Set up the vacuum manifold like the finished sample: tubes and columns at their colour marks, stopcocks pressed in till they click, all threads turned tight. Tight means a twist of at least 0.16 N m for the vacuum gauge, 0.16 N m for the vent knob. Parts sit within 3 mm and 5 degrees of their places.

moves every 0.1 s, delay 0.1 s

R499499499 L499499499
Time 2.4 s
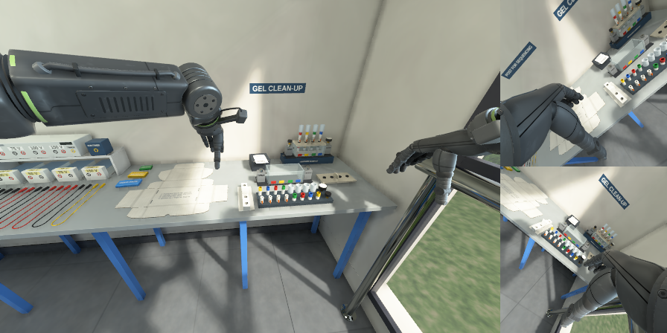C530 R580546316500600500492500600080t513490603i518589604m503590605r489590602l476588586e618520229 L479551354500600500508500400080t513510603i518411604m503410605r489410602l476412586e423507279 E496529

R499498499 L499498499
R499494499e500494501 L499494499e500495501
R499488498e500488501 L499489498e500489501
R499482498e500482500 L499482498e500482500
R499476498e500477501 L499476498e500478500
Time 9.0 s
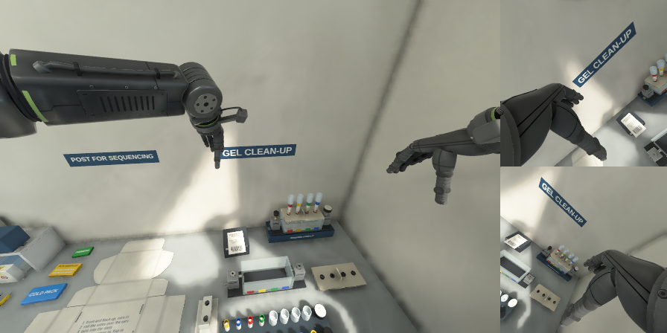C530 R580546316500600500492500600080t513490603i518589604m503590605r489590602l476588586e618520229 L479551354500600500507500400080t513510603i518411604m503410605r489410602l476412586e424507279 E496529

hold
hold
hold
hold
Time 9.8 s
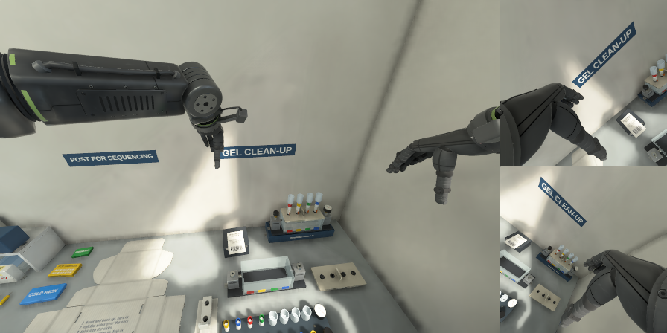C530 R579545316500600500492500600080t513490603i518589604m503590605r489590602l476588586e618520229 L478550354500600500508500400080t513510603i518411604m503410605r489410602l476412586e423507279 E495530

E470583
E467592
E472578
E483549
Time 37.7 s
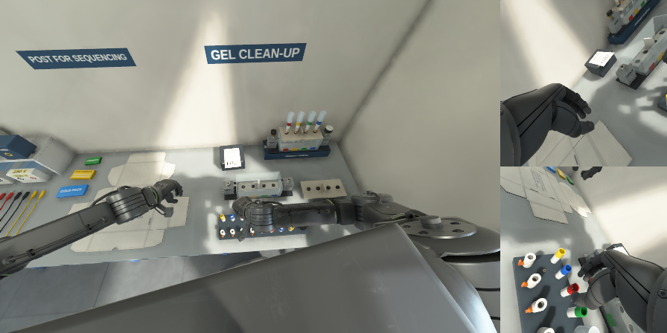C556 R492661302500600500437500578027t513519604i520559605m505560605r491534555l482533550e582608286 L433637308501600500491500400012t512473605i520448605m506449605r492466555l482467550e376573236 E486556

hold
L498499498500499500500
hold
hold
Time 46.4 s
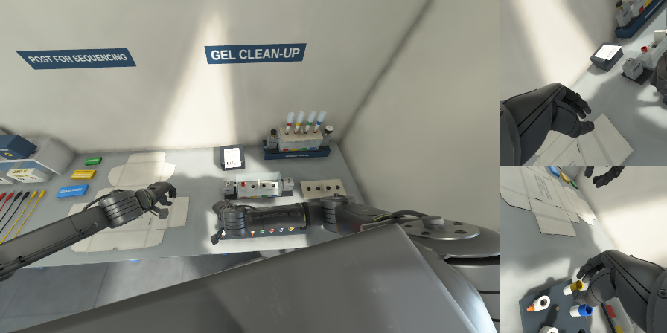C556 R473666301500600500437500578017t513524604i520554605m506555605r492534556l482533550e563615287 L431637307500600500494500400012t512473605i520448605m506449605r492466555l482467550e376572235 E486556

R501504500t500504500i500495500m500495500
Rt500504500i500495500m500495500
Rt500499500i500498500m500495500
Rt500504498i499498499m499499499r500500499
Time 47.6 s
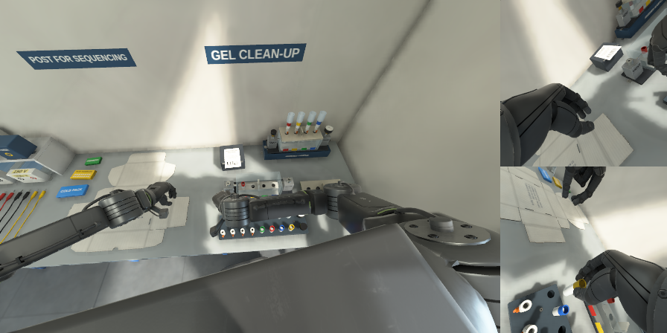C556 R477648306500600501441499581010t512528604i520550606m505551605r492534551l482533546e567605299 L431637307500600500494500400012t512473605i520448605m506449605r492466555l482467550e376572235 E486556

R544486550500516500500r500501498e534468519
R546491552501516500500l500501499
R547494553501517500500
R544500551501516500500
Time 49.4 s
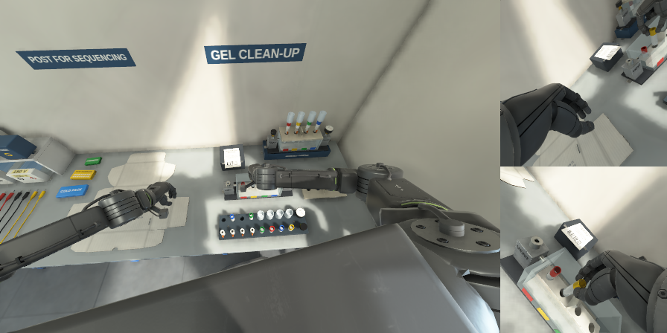C556 R504657338499600502472498596010t512528604i520550606m505551605r491535548l482535544e584596300 L431637307500600500494500400012t512473605i520448605m506449605r492466555l482467550e376572235 E486556

R501505498501500502500
R501506499
R501507499
R501507499
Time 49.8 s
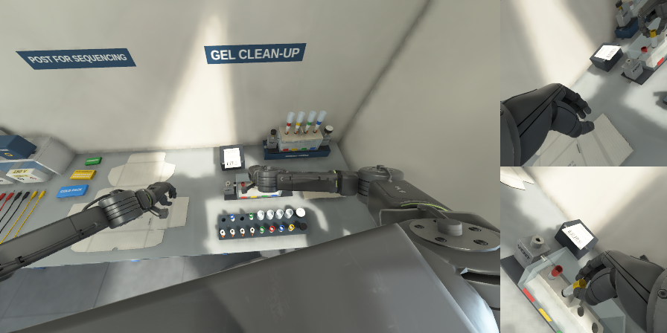C556 R504659338497600503472496596010t512528604i520550606m505551605r491535548l482535544e584597299 L431637307500600500494500400012t512473605i520448605m506449605r492466555l482467550e376572235 E486556

R500507499
R500506499
R501506499
R501506499
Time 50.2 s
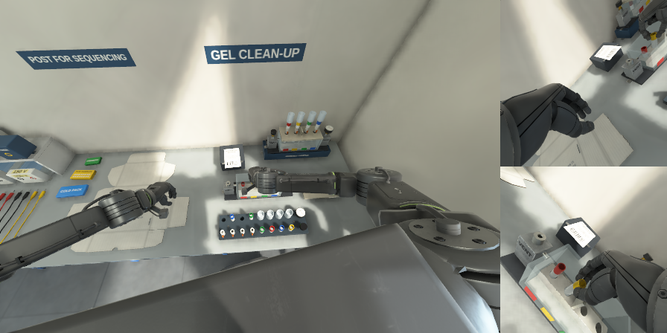C556 R504661338497600503472496596010t512528604i520550606m505551605r491535548l482535544e584598298 L431637307500600500494500400012t512473605i520448605m506449605r492466555l482467550e376572235 E486556

R501507499
R501507499
R500507499
R500505499
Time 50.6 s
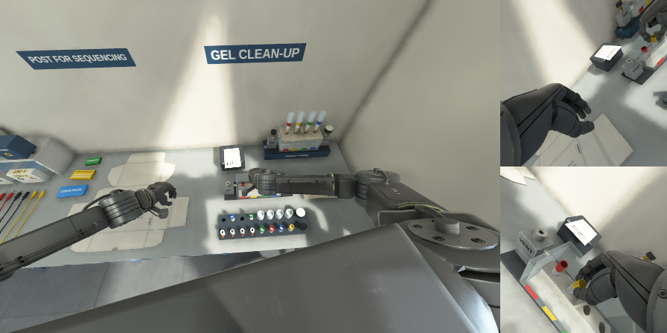C556 R504663338497600503472496596010t512528604i520550606m505551605r491535548l482535544e583599298 L431637307500600500494500400012t512473605i520448605m506449605r492466555l482467550e376572235 E486556

R500503499
hold
hold
Rt500503499i500498499m500498499
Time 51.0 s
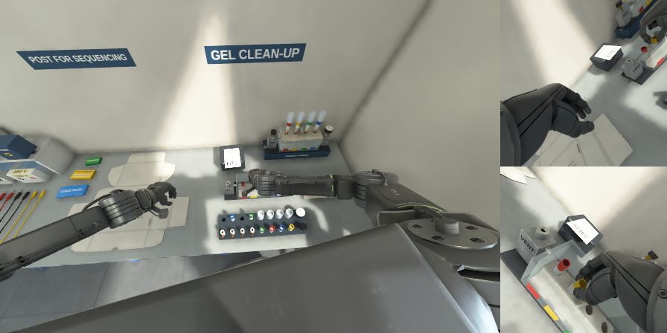C556 R504665338497600503472496596010t512527604i520549605m505550605r491535548l482535544e583599297 L431637307500600500494500400012t512473605i520448605m506449605r492466555l482467550e376572235 E486556

R501500500t500501500i500499500m500499500
Rt500499500i500501500m500501500
R501497499t500499500i500502500m500502500
R501485499t500498500i500503500m500503500
R501472496500499500500t500497500i500503500m500503500e507488507
R499466482500495500500t500493500i500509500m500507500r500500501l500499502
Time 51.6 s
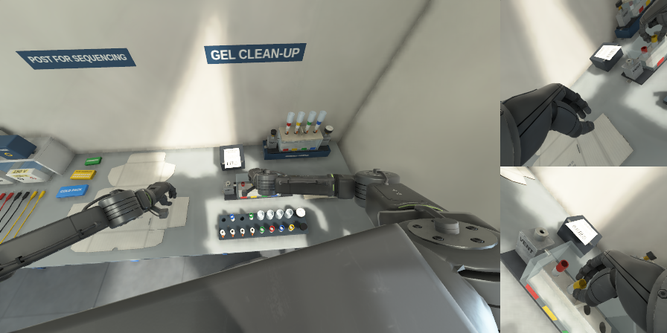C556 R504660338497600503472496596015t512525604i520552606m505553605r491535548l482535544e584598298 L431637307500600500494500400012t512473605i520448605m506449605r492466555l482467550e376572235 E486556

R499471465499489499500t501495500l500499503
R498487449499483499500r500499505
R498503440498480498500l500500503
R497514438498479498500t500499500r500500503l500500501e508504489
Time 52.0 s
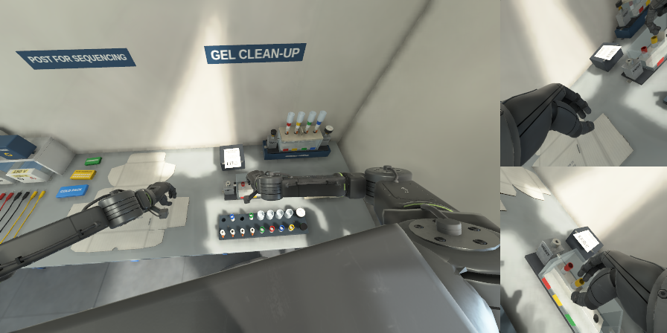C556 R503654326498600502459497591027t513520604i520560606m505559605r491535551l482534547e588595298 L431637307500600500494500400012t512473605i520448605m506449605r492466555l482467550e376572235 E486556

R497518440498480498500i500499499r500500502l500500501
R497517451499483499500i500499499r500500502l500500501
R498514463499488499500i500499500
R499508478
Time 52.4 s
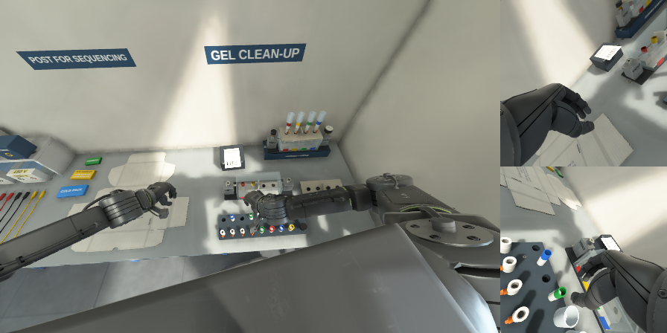C556 R502660307500600501440499580027t513519604i520559605m505559605r491534554l481534548e590598293 L431637307500600500494500400012t512473605i520448605m506449605r492466555l482467550e376572235 E486556

Rr500499501l501500501
R501501497
hold
Ri500501500l500499501
hold
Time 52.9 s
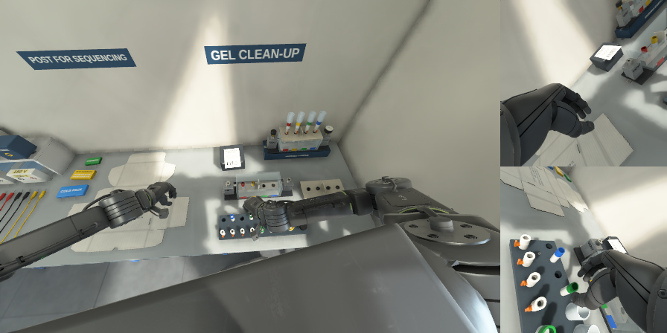C556 R502662303500600500437500578027t513519604i520559605m505559605r491534556l482534550e590599292 L431637307500600500494500400012t512473605i520448605m506449605r492466555l482467550e376572235 E486556

R500503499t500504500i500495500m500496500
R500508499i500495500
R500513499i500495500m500496500
R500514499t500503500i500495500m500496500
R500512499t500503500i500495500m500496500
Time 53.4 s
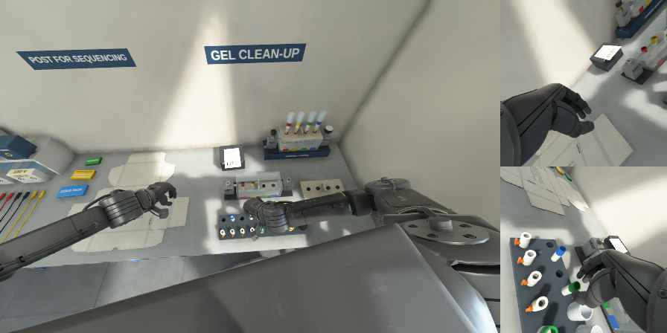C556 R502664303500600500437500578020t513523604i520555605m505555605r491533556l482533550e590600291 L431637307500600500494500400012t512473605i520448605m506449605r492466555l482467550e376572235 E486556

Rt500503500i500495500m500496500
Rt500503500i500494500m500495500
Rt500503500i500494500m500495500
Rt500499500i500497500m500495500
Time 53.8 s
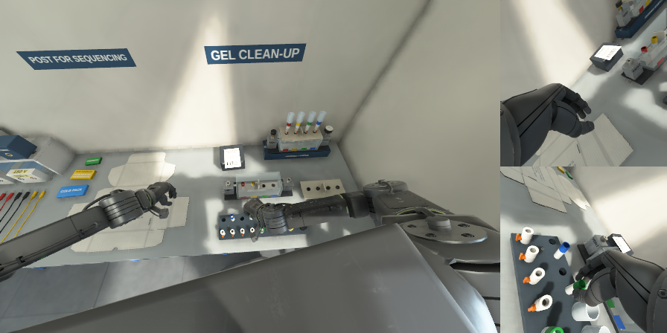C556 R502667303500600500437500578012t513525604i520550606m505551605r491533556l482533550e589601291 L431637307500600500494500400012t512473605i520448605m506449605r492466555l482467550e376572235 E486556

Rt500504499i499498499m500499499
R501493500t501509497i499497498m500499498r500500498l501500498
R501481501
R504468507500502500500t501509498i499496499m499497499r500500497e507486511
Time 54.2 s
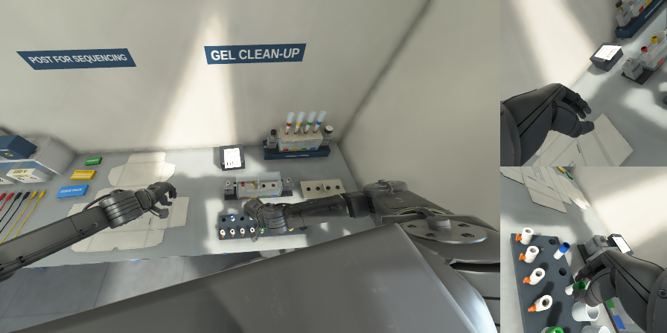C556 R502666303500600500437500578010t513526604i520548605m506550605r491533555l482533549e590600291 L431637307500600500494500400012t512473605i520448605m506449605r492466555l482467550e376572235 E486556

R508459516500505500500l501500498
R513460528500509500500t500507499r500500498
R517465539500513500500i499494498r500500498l500500498
R520471547500515500500
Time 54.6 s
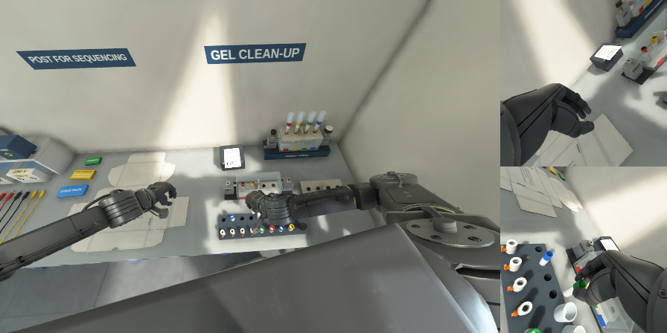C556 R504653310500600500443500582010t513526604i520548606m505549605r492533552l483533547e593593295 L431637307500600500494500400012t512473605i520448605m506449605r492466555l482467550e376572235 E486556

R521474551501517500500i499495498r500500498l500500498
R522478552501517500500e508480509
R522485552501517500500e505483509
R520499546501515500500
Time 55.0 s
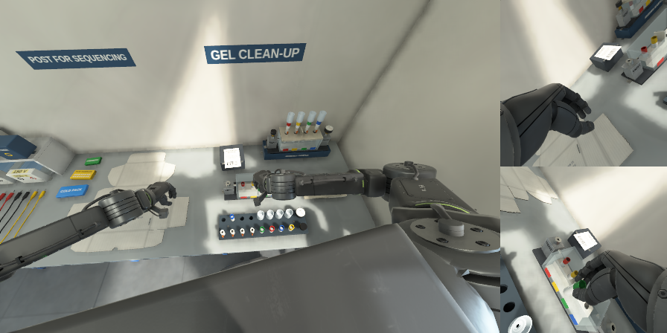C556 R511644327500600500460500592009t512526605i520547605m505549605r492533550l482533545e596587298 L431637307500600500494500400012t512473605i520448605m506449605r492466555l482467550e376572235 E486556

R515518533501511500500
R509530519501507500500t501508498i499496499r500501499l500501499
R504531507
R502525502
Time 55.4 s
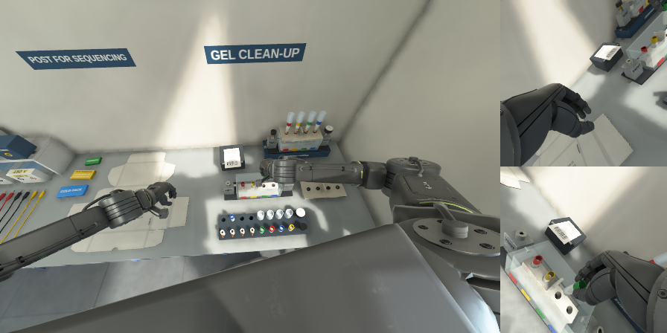C556 R516649338500600501471499596009t512526605i520547606m505549605r492533550l482533545e595587298 L431637307500600500494500400012t512473605i520448605m506449605r492466555l482467550e376572235 E486556

R501518499
R501512499r500501499l500501500
hold
hold
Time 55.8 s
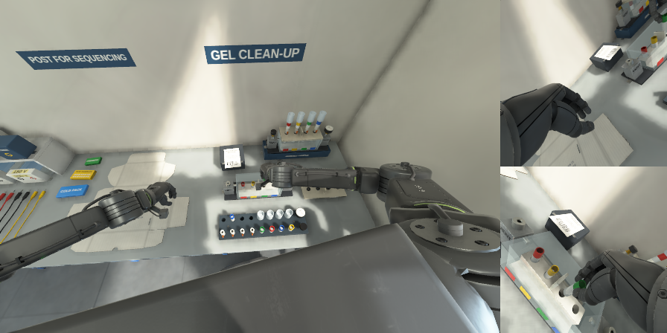C556 R516656339500600501472499596009t512526605i520548606m505549605r492534549l482534544e594591297 L431637307500600500494500400012t512473605i520448605m506449605r492466555l482467550e376572235 E486556

hold
hold
R499500498500500501500
hold
R498502498499500502500
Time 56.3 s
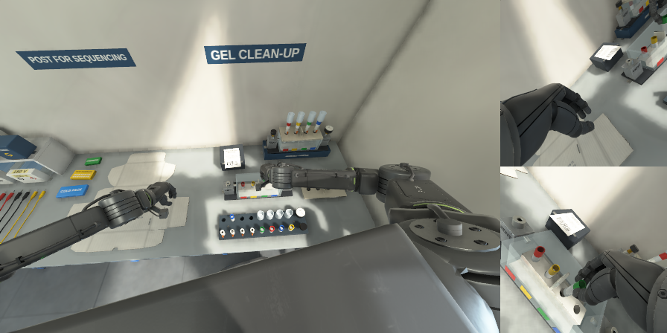C556 R516657339499600501472499596009t512526605i520548606m505549605r492535548l482535544e594591297 L431637307500600500494500400012t512473605i520448605m506449605r492466555l482467550e376572235 E486556

R499504498
R500506498
R500506499
R500506499
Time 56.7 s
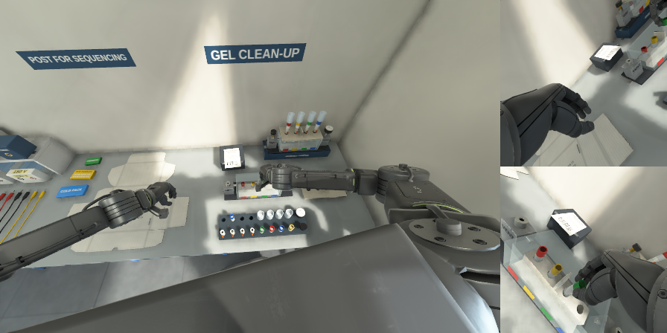C556 R516659339498600500473499596009t512526605i520548606m505549605r492535548l482535544e593592296 L431637307500600500494500400012t512473605i520448605m506449605r492466555l482467550e376572235 E486556

R500506499
R500507499
R501507499
R501507499
